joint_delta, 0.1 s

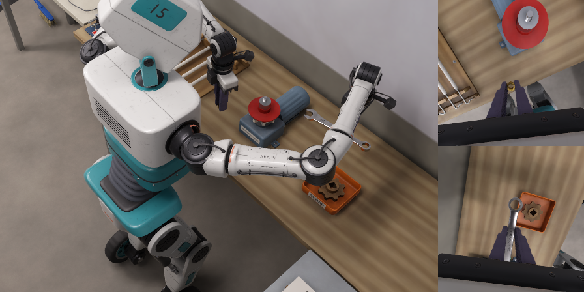R joints 105 56 -90 77 -84 104 -77, 510 -398 185, 0 0 -100, -99 -16 0, 19. L joints 116 7 -94 108 114 -82 83, 307 -39 161, 0 0 -100, -27 -96 0, 18. Torso joints 358. Base. Camera -497 -899 1495, 41 44 -80, 75 -66 2

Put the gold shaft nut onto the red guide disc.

R501500501499501501499482 L540487495449545491638482 B500500500
